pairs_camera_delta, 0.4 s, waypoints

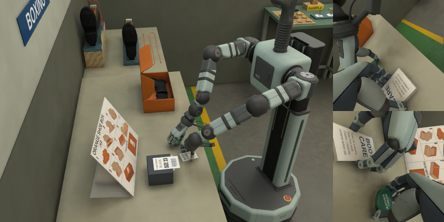R 50 159 1652, -16 67 72, -75 39 -53, 43, tips 13 10 104, 17 65 105, 3 67 105, -10 61 102. L 111 213 1579, 2 81 58, 30 55 -78, 50, tips 13 -6 105, 18 -68 105, 3 -69 105, -11 -69 102. Base. Camera 1890, -1 -81 -58

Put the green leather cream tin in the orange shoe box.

R: position x=+4 y=-59 z=-30 rotation rx=+0.0 ry=-1.9 rz=-1.4 grip=-14 thumb thumb_x=+1 thumb_y=+16 thumb_z=-2 index index_x=+0 index_y=-10 index_z=-1 middle middle_x=+0 middle_y=-6 middle_z=-1 ring ring_x=+0 ring_y=+0 ring_z=+0 | L: position x=+7 y=-52 z=-42 rotation rx=-0.1 ry=-3.3 rz=-2.4 grip=-15 thumb thumb_x=+0 thumb_y=-17 thumb_z=-2 index index_x=-1 index_y=+10 index_z=-1 middle middle_x=+0 middle_y=+6 middle_z=-1 ring ring_x=+0 ring_y=+2 ring_z=+0 | base forward=+0 left=+0 turn_left=+0.0
